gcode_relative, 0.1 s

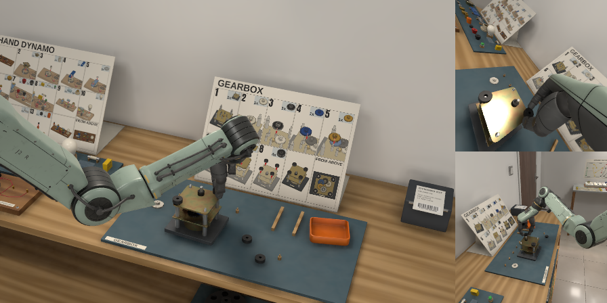R 554 -388 982, 1 1 -100, 91 41 1, 10, tips 20 37 148, 20 77 150, 8 54 76, -13 52 68. Camera -777 -712 1944, 83 19 -53, 25 -97 4

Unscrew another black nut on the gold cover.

G91 G1 X0.5 Y0.0 Z0.2 A0.1 B0.2 C1.3 S10.6
